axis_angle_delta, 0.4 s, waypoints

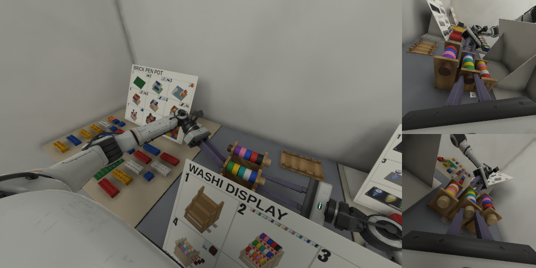R 478 -14 82, 20 94 -28, 83 -1 56, 31. L 482 147 88, -18 -89 -42, -92 1 38, 31. Base. Camera 142 44 514, 67 39 -63, 51 -86 0

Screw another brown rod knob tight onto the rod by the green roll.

right position: -0.2 0.0 -0.2; rotation: 0.00 1.00 0.00 41.9; gripper: 2.0
left position: 0.2 -0.1 -0.3; rotation: 0.02 -1.00 0.01 31.3; gripper: 2.0
base: 0.0 0.0 0.0
